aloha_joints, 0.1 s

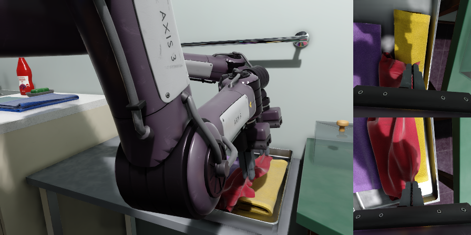R joints 11 1 -29 89 -22 -94 27, 471 -40 814, 13 -8 -99, 40 -91 13, 2. L joints 46 -1 -29 42 -59 -62 -72, 613 28 816, 12 -13 -98, 44 -88 17, 2. Torso joints 785. Base. Camera 21 -429 1104, 53 81 -25, 83 -55 -4
[0.811, -0.012, -0.504, 0.734, -1.028, -1.075, -1.265, 0.02, 0.192, 0.020, -0.515, 1.558, -0.385, -1.642, 0.474, 0.02, 0.785, 0.000, 0.000, 0.000]

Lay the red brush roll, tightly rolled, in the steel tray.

[0.808, -0.009, -0.490, 0.753, -1.057, -1.091, -1.244, 0.04, 0.190, 0.015, -0.512, 1.569, -0.383, -1.657, 0.475, 0.04, 0.785, 0.000, 0.000, 0.000]
